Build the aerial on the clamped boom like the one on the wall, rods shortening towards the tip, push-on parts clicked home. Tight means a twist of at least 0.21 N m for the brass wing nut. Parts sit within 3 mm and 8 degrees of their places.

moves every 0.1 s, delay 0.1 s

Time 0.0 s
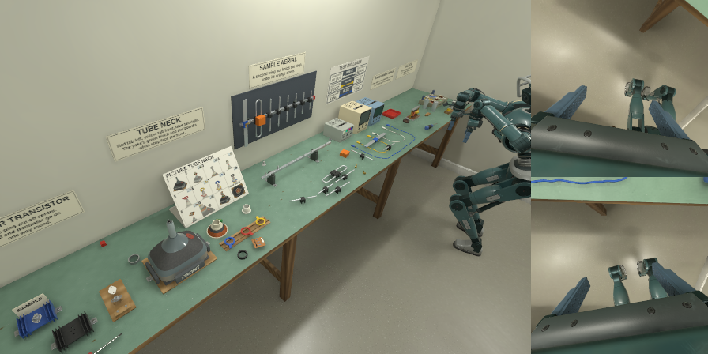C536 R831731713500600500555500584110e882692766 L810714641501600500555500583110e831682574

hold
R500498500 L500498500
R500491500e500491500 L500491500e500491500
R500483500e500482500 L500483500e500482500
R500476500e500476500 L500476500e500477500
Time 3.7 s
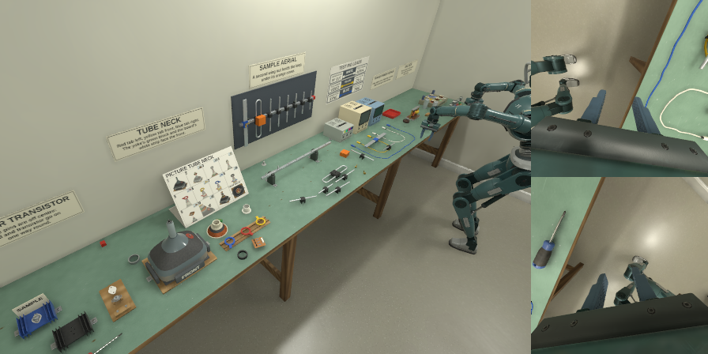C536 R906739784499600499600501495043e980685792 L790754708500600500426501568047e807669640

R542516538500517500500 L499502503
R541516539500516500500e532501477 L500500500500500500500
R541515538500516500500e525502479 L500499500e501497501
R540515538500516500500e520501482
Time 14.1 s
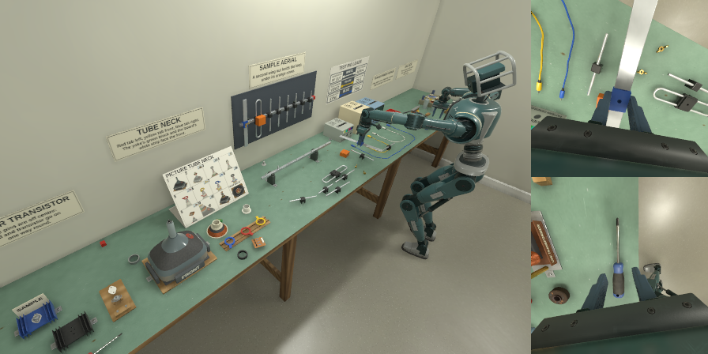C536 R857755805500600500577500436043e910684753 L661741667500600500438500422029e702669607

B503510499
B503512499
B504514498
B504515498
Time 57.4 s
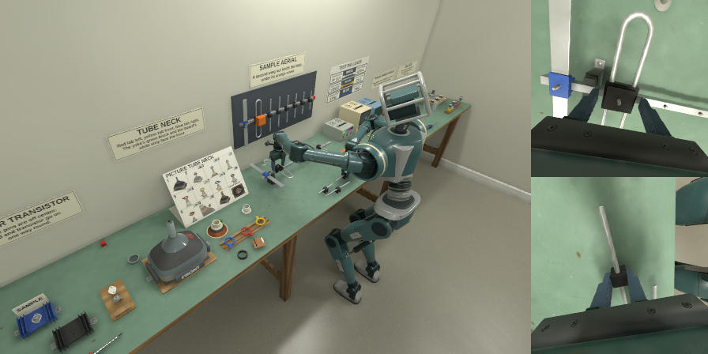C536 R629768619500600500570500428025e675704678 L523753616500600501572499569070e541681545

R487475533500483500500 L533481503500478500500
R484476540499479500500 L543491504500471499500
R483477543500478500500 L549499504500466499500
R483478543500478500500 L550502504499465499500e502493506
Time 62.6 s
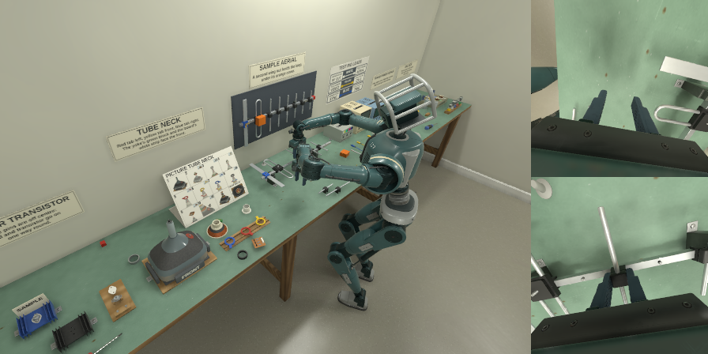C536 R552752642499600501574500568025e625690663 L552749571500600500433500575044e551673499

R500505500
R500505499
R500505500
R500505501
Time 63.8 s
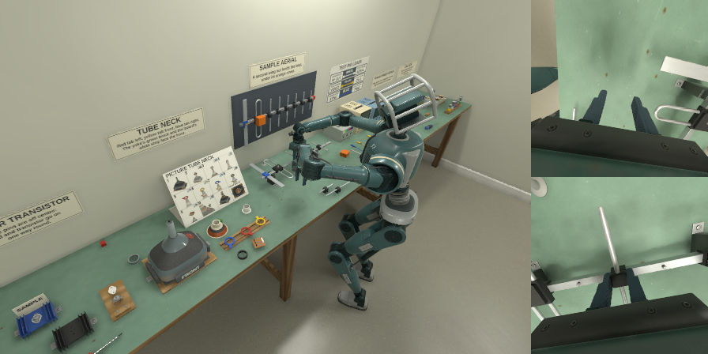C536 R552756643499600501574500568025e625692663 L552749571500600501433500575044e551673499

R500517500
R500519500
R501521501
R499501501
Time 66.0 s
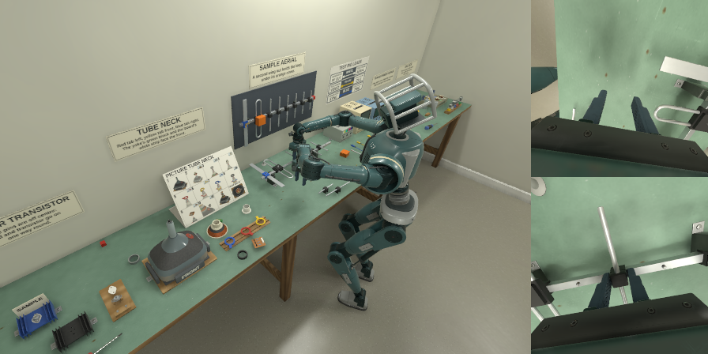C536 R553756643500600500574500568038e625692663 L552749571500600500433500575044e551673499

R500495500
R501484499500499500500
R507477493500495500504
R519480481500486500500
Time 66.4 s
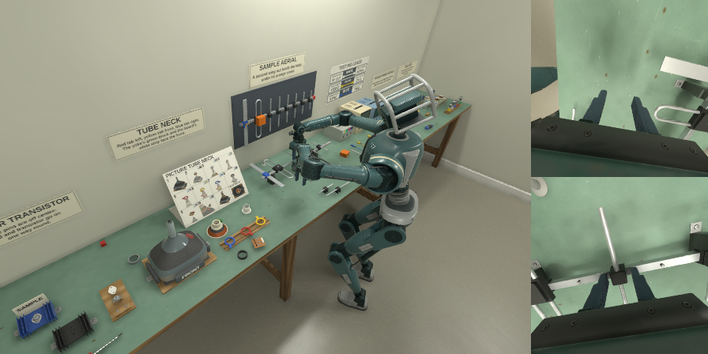C536 R553752642499600500573500569043e626690664 L552749571500600500433500575044e551673499

R531489470500477500500
R538498464500472499500
R540504460500470499500
R541508459500470499500
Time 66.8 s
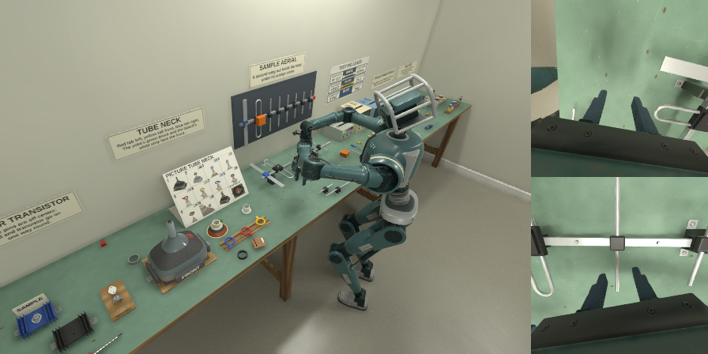C536 R566748630499600501546500589044e632689669 L552749571500600500433500575044e551673499

R541510459500470499500
R541512460500470499500
R541515460499469499500
R540516461499470499500
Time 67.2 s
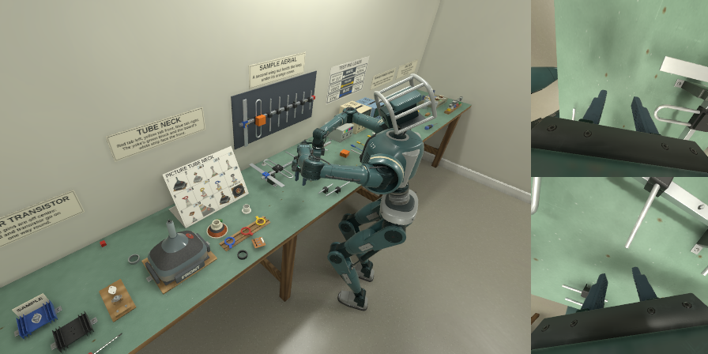C536 R583753613499600501505499600044e633691670 L552749571500600500433500575044e551673499

R540517461500471500500
R540518461500471500500e487507489
R538517462500472499500e484507487
R535515465500474499500
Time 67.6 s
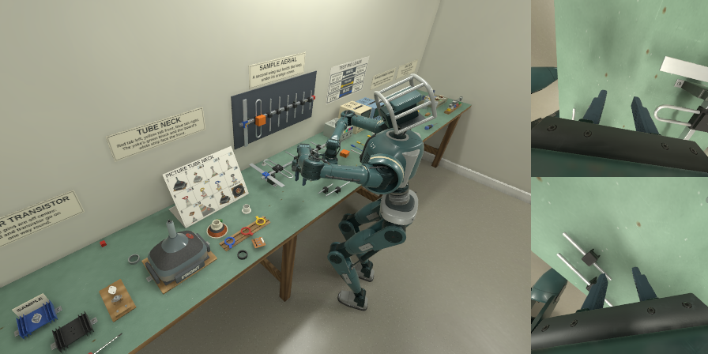C536 R598759599499600501468499595044e630694667 L552749571500600500433500575044e551673499

R529514471500478499500
R520514481500486500500 L500501500
R511512490499492500500
hold
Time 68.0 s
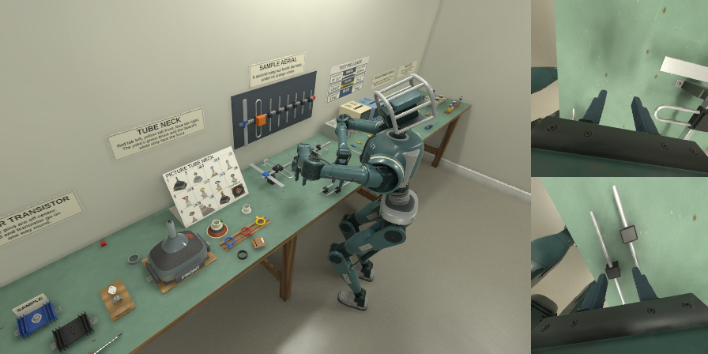C536 R610765587500600501440499580044e624698660 L552749571500600500433500575044e551673499

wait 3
R500500500
hold
hold
R501507498501499500500
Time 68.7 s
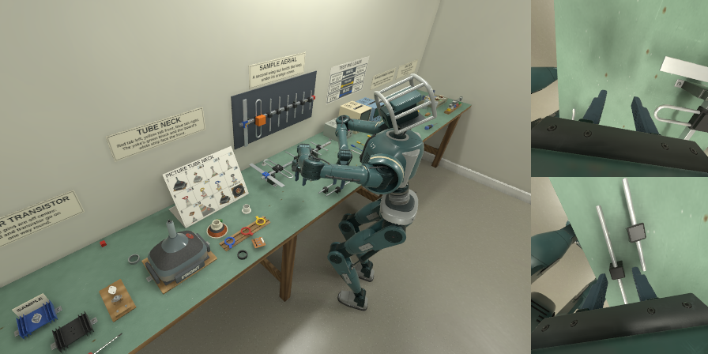C536 R612767586500600500438500578044e624699660 L552749571500600500433500575044e551673499

R502514497
R502517498
R501515500
R500508500
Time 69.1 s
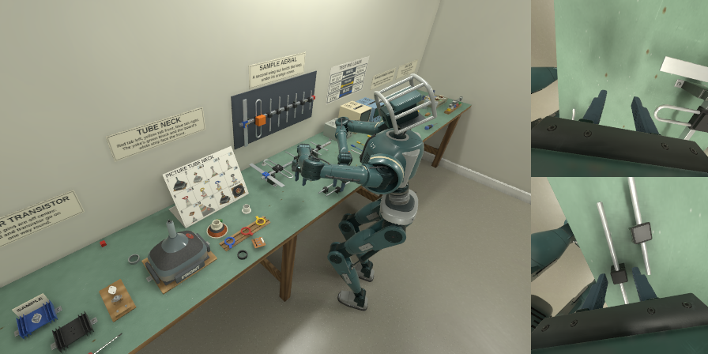C536 R612772585500600501437499578044e623703659 L552749571500600500433500575044e551673499

hold
R500500500
R500500500500499499472
hold
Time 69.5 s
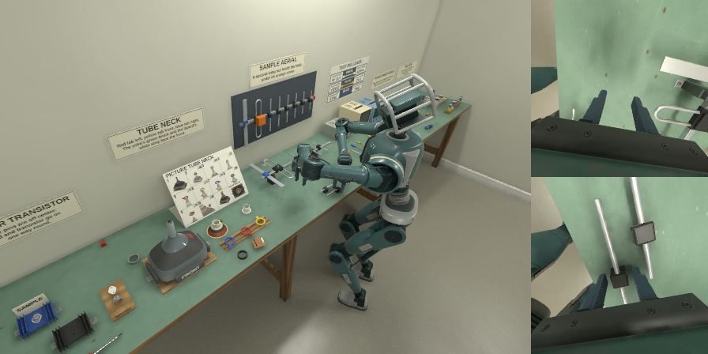C536 R612773585500600501437499578044e623703658 L552749571500600500433500575044e551673499

R500500500500500500500
hold
hold
hold
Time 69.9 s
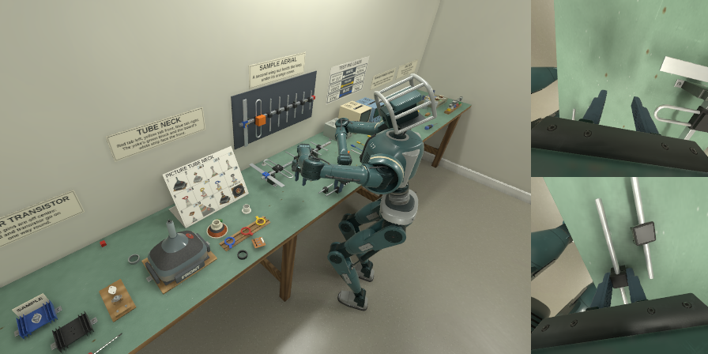C536 R612773585500600501437500577025e623703658 L552749571500600500433500575044e551673499

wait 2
R500489500
R498478503499502500500
R493467517499507500500
R488463533500513500500
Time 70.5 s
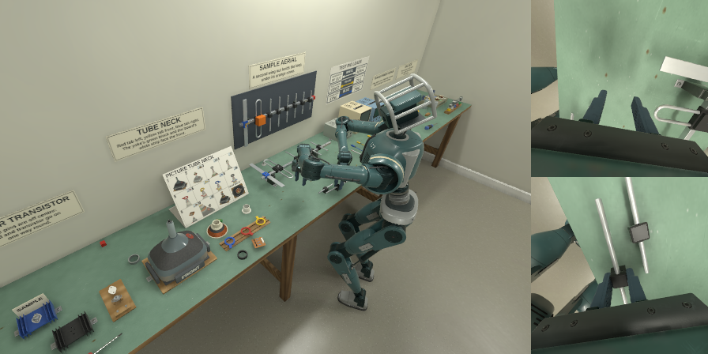C536 R612767586500600500438500579025e623701659 L552749571500600500433500575044e551673499

R481466547500520500500
R475473554500525500500
R469478552500527500500
R464479545500527500500
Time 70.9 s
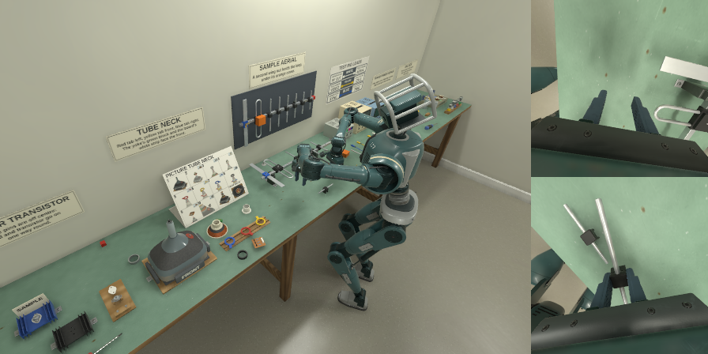C536 R603754606500600499465501594025e636691672 L552749571500600500433500575044e551673499

R459481537501527500500
R455483531501527500500
R453487524500527500500
R449490520500527500500
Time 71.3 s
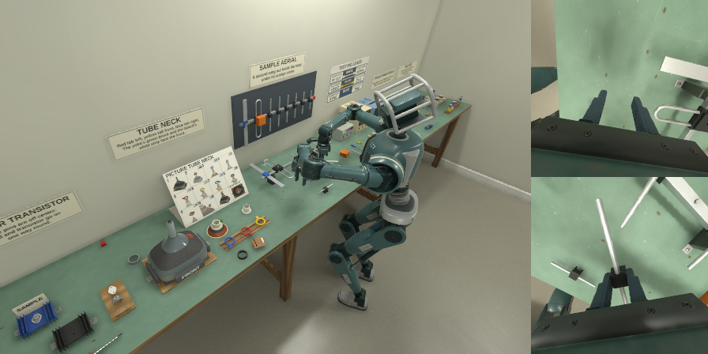C536 R583746622501600499509501600025e638687673 L552749571500600500433500575044e551673499

R446494516501527500500
R443497513501528501500
R443500510501528501500
R443503509500528501500
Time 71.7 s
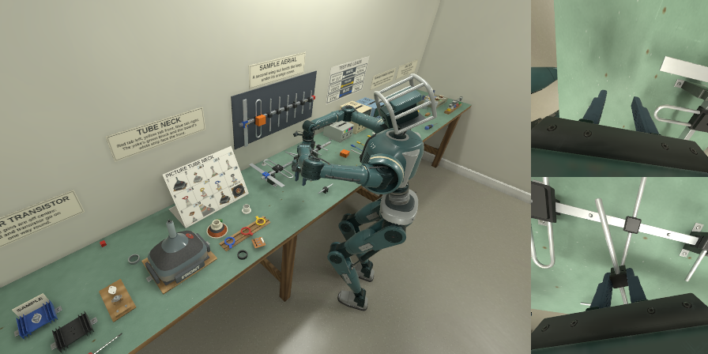C536 R559744628501600500547500588025e626686664 L552749571500600500433500575044e551673499

R447507507500526501500
R453512506501522501500
R467516504501515501500
R482518502501508501500
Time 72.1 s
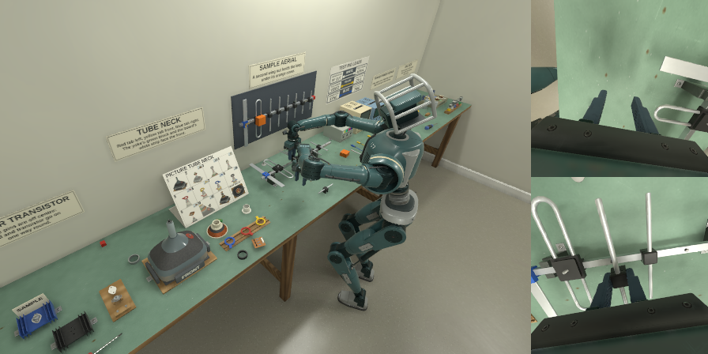C536 R540748630501600499572500569025e613689649 L552749571500600500433500575044e551673499

R493513501501503501500
hold
hold
R500500500500500500500
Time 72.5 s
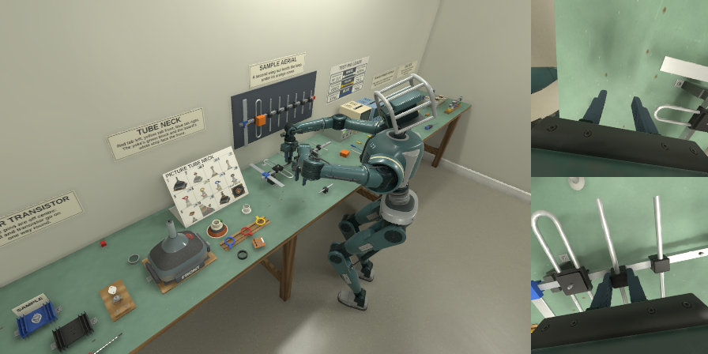C536 R539752630500600500574500567025e612691647 L552749571500600500433500575044e551673499

hold
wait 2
R500501499
R500503498
R500505498500499499500
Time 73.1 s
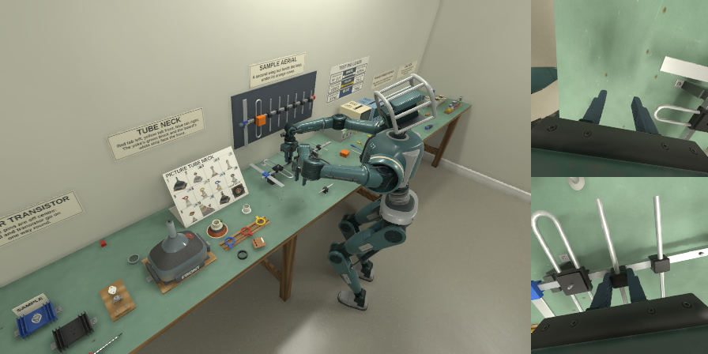C536 R539752630500600500574500567025e612691647 L552749571500600500433500575044e551673499

R500505499
R500505500
R499505501
R499505500
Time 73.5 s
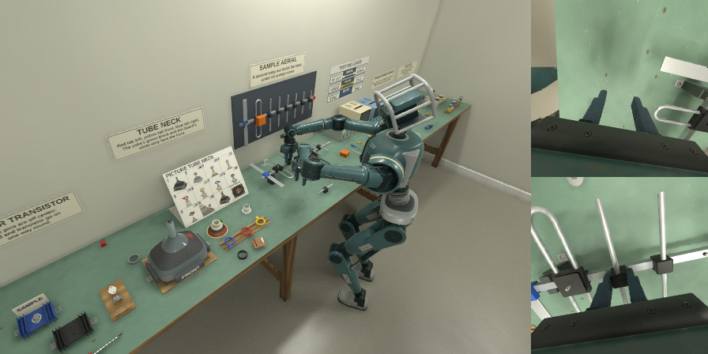C536 R539754630501600500574499568025e612692646 L552749571500600500433500575044e551673499

R500505500
R501505500
R501506500
R500506500
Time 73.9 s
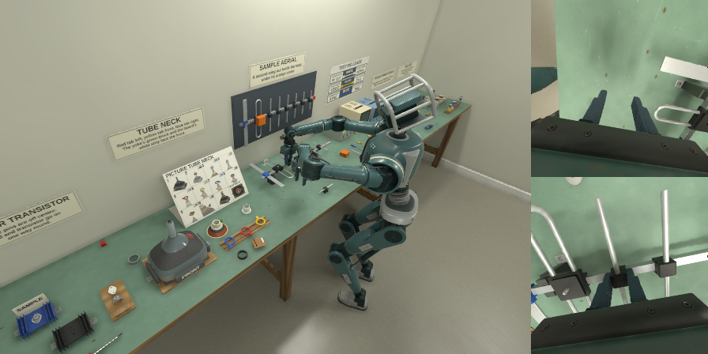C536 R539756630501600500574500568025e612693646 L552749571500600500433500575044e551673499

R500506500
R500508500
R500510500500500500500
R500513500
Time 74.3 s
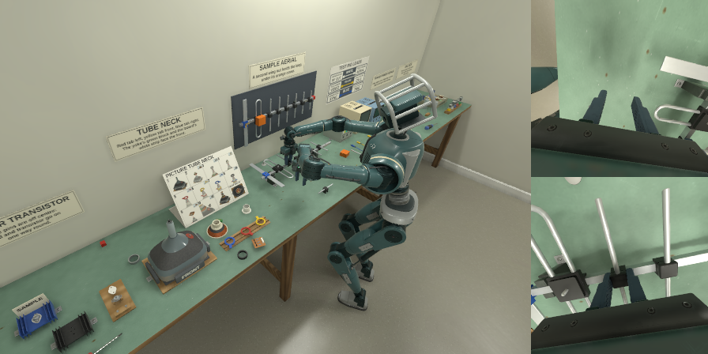C536 R538756630500600500574500568025e611693646 L552749571500600501433500575044e551673499

R500515500
R501517500
R501519500
R501521500
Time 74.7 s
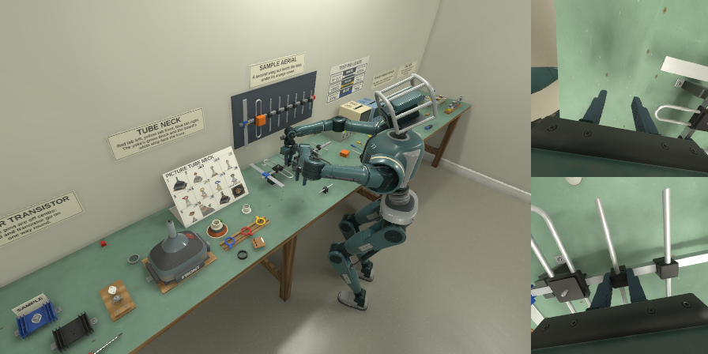C536 R538757630500600500574500568025e612693646 L552749571500600501433500575044e551673499

R499502501
hold
R500502500
L500499500
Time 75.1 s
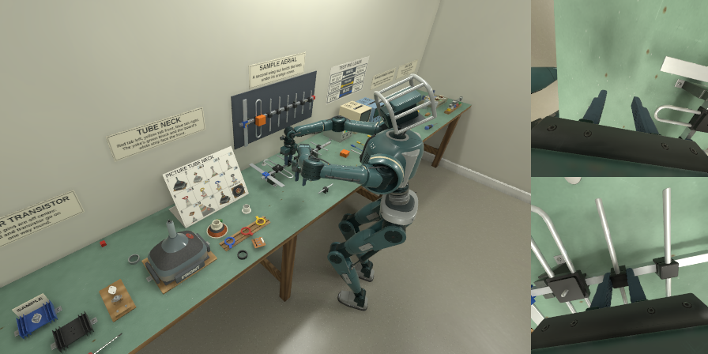C536 R538757630501600500574500568025e612693646 L552749571500600500433500575044e551673499

hold
hold
R500499500
R500497500
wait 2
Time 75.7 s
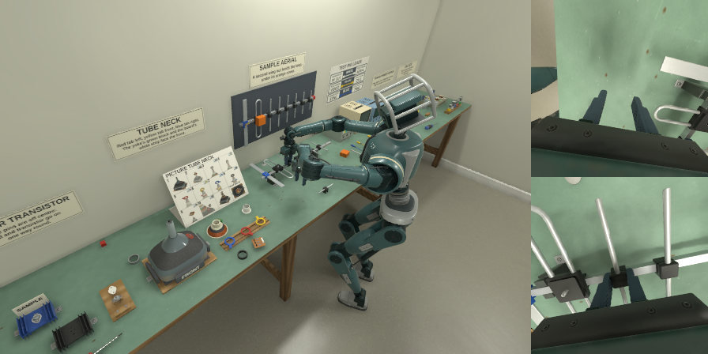C536 R538757630501600500574500568025e612693646 L552749571500600500433500575044e551673499

hold
R500499500
hold
hold
hold
R500500500
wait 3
R500500500500500500515
hold
hold
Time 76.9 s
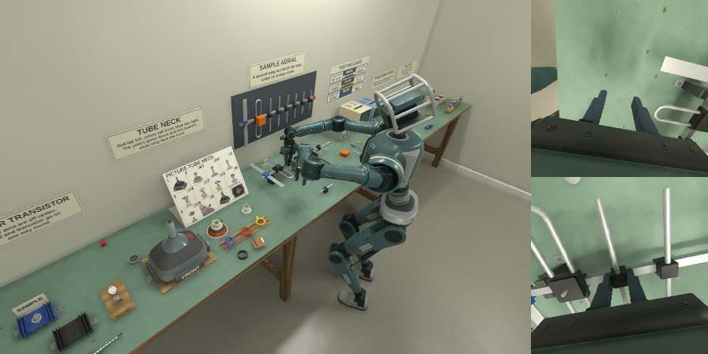C536 R538757630500600500574500568032e612693646 L552749571500600500433500575044e551673499

hold
R500498500 L502501501
R501487500 L509504503
R506476501 L519507506
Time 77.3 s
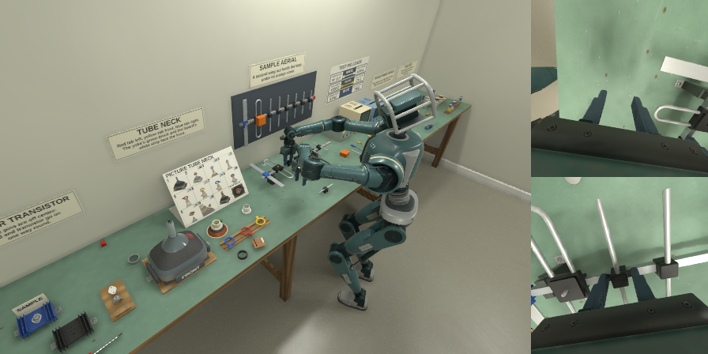C536 R538756630501600500574500568040e612693646 L552749571500600500433500575044e551673499

R519473506 L530511510
R533477511 L538513513
R544484516 L544516515
R550488517 L546517516
